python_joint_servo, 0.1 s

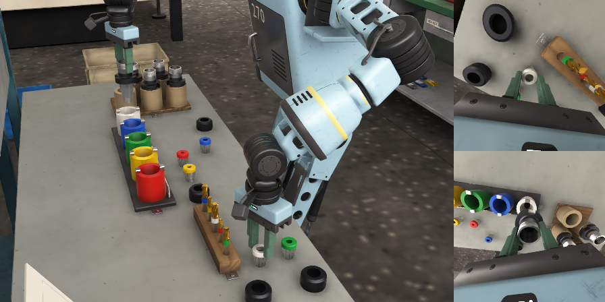R joints 108 26 -103 93 -85 79 -134, 479 -105 217, 1 0 -100, 35 -94 0, 40. L joints 105 85 -130 93 -91 55 -147, 322 575 46, 0 0 -100, 43 -90 0, 31. Torso joints 505. Base. Camera 652 1359 727, -27 -83 -48, -95 31 0
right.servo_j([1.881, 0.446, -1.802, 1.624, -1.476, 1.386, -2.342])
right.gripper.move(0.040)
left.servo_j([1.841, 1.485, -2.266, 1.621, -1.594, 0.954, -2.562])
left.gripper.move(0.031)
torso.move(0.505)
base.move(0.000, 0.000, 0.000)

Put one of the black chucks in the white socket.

right.servo_j([1.879, 0.426, -1.799, 1.610, -1.472, 1.388, -2.398])
right.gripper.move(0.031)
left.servo_j([1.839, 1.484, -2.268, 1.620, -1.592, 0.952, -2.563])
left.gripper.move(0.022)
